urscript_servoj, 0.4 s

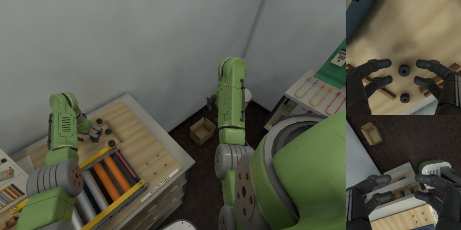R joints 32 -13 79 47 118 150 -86, 445 -425 1030, 1 0 -100, -99 14 -1, 42, tips 19 -29 131, 18 29 131, -18 29 130, -18 -29 130. L joints -5 38 20 35 143 113 26, 653 142 923, 0 0 -100, 53 85 0, 43, tips 19 29 131, 18 -29 131, -18 -29 131, -18 29 130. Torso joints 803. Base. Head -26 52. Camera 102 -34 1643, 55 -27 -79, -44 -90 0
servoj([0.5599, -0.2241, 1.3862, 0.8280, 2.0661, 2.6158, -1.4936]) # right
rq_move(170) # right
set_thumb([0.019, -0.029, 0.131]) # right
set_index([0.018, 0.029, 0.131]) # right
set_middle([-0.018, 0.029, 0.130]) # right
set_ring([-0.018, -0.029, 0.130]) # right
servoj([-0.0934, 0.6635, 0.3456, 0.6098, 2.4997, 1.9725, 0.4621]) # left
rq_move(169) # left
set_thumb([0.019, 0.029, 0.131]) # left
set_index([0.018, -0.029, 0.131]) # left
set_middle([-0.018, -0.029, 0.131]) # left
set_ring([-0.018, 0.029, 0.130]) # left
set_torso([0.803])
set_base([0.000, 0.000, 0.0000])
set_head([-0.4536, 0.9067])

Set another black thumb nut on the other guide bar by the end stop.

servoj([0.5560, -0.2254, 1.3826, 0.8320, 2.0674, 2.6141, -1.4887]) # right
rq_move(171) # right
set_middle([-0.018, 0.030, 0.130]) # right
servoj([-0.0933, 0.6773, 0.3258, 0.5993, 2.5036, 1.9533, 0.4721]) # left
set_head([-0.4506, 0.9065])
